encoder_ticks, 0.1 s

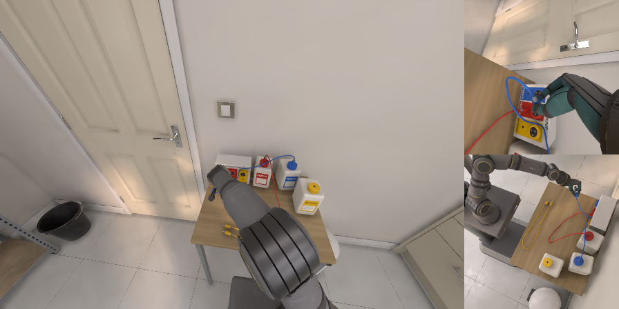R joints -73 25 -39 103 -13 16 -6, 499 283 159, 37 -33 -87, 65 76 -1, 2, tips 12 30 105, 13 51 106, 6 38 53. Torso joints 515. Base. Camera 25 171 699, 78 10 -62, 13 -99 0
1223,2329,1604,3218,1896,2226,1980,2,12,30,105,13,51,106,6,38,53,515,0,0,2048

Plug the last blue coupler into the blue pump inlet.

1495,2326,1886,3209,1960,2148,1744,0,15,52,96,17,29,96,6,38,53,515,0,0,2048
